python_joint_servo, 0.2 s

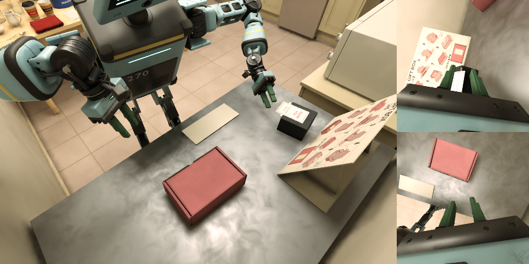R joints 152 51 -95 111 112 -85 24, 475 -195 1105, 21 21 -95, 62 -78 -3, 33. L joints 130 101 -132 132 -40 -17 34, 467 374 898, 91 -32 -27, -32 -11 -94, 35. Torso joints 375. Base. Camera 912 -232 1555, -55 32 -77, 52 85 -3
right.servo_j([2.658, 0.883, -1.662, 1.938, 1.951, -1.477, 0.415])
right.gripper.move(0.033)
left.servo_j([2.271, 1.755, -2.304, 2.295, -0.706, -0.300, 0.602])
left.gripper.move(0.035)
torso.move(0.375)
base.move(0.000, 0.000, 0.000)

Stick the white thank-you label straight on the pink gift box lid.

right.servo_j([2.662, 0.910, -1.598, 1.928, 1.950, -1.567, 0.523])
right.gripper.move(0.025)
left.servo_j([2.296, 1.827, -2.375, 2.270, -1.006, -0.325, 0.800])
torso.move(0.376)
